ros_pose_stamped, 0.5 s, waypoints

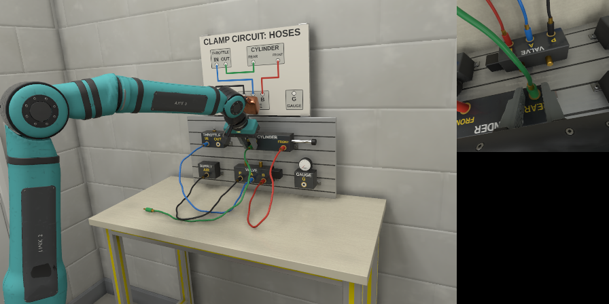R 827 -5 198, 59 20 -78, -31 95 0, 26. Camera -77 -859 500, 66 71 -25, 72 -69 -7
pose: {position: {x: 0.8265, y: -0.0053, z: 0.1980}, orientation: {x: -0.147, y: 0.932, z: 0.054, w: 0.327}}
gripper: {position: 0.0264}

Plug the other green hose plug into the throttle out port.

pose: {position: {x: 0.7667, y: 0.0095, z: 0.2579}, orientation: {x: -0.251, y: 0.905, z: 0.041, w: 0.340}}
